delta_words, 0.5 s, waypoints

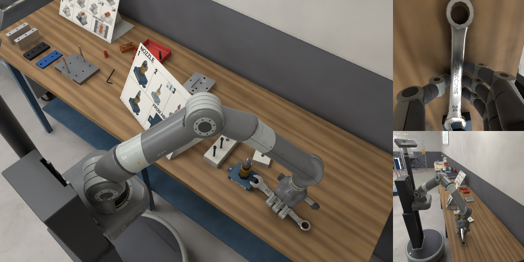R 335 1210 528, -10 99 1, -73 -6 -68, 19, tips 0 -26 175, 30 16 178, 0 16 178, -30 16 178. Base. Camera 1237, 1 81 58, 100 -1 0

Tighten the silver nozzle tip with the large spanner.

R right 12 up 65 away 4 ccw 5 tipright 1 close 15t500527488i500486494m500484494r500486494 B500500500
